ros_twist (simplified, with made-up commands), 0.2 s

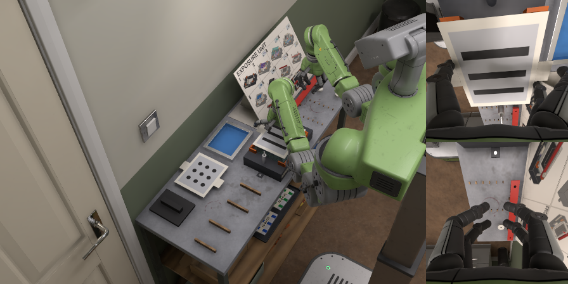R 456 -443 141, 0 0 -100, 100 0 0, 23, tips 19 -20 146, 18 20 146, -18 19 147, -18 -19 146. L 454 -182 88, 0 0 -100, 99 -11 0, 126, tips 18 101 127, 18 -79 144, -18 -103 128, -18 79 144. Base. Camera -134 942 1562, 41 -50 -76, -82 -56 -7

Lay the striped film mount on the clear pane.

right_twist: {linear: {x: 0.000, y: 0.000, z: 0.000}, angular: {x: 0.00, y: 0.00, z: 0.00}}
right_gripper: {position: 0.023}
right_thumb: {thumb_x: 0.000, thumb_y: 0.000, thumb_z: 0.000}
right_index: {index_x: 0.000, index_y: 0.000, index_z: 0.000}
right_middle: {middle_x: 0.000, middle_y: 0.000, middle_z: 0.000}
right_ring: {ring_x: 0.000, ring_y: 0.000, ring_z: 0.000}
left_twist: {linear: {x: 0.006, y: 0.000, z: -0.033}, angular: {x: -0.02, y: -0.03, z: 0.04}}
left_gripper: {position: 0.126}
left_thumb: {thumb_x: 0.000, thumb_y: 0.000, thumb_z: 0.000}
left_index: {index_x: 0.000, index_y: 0.000, index_z: 0.000}
left_middle: {middle_x: 0.000, middle_y: 0.000, middle_z: 0.000}
left_ring: {ring_x: 0.000, ring_y: 0.000, ring_z: 0.000}
cmd_vel: {linear: {x: 0.000, y: 0.000}, angular: {z: 0.00}}
